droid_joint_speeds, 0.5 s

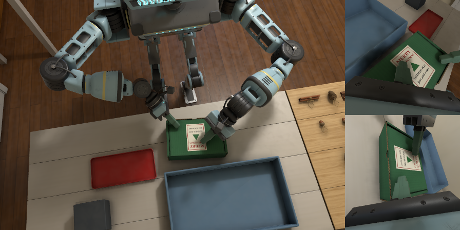R joints 137 44 -111 128 -143 43 10, 537 -61 93, 61 53 -59, 70 -2 71, 0. L joints 115 34 -78 94 -93 52 -6, 624 37 96, 31 -63 -71, -89 -45 1, 0. Torso joints 270. Base. Camera 888 -96 1104, -36 2 -93, 17 99 -4

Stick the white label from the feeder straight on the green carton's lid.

[0.00, 0.00, 0.00, 0.00, 0.00, 0.00, 0.00, 1.00, 0.06, -0.15, -0.10, 0.09, -0.19, -0.04, 0.33, 1.00, -0.001, 0.000, 0.000, 0.000]
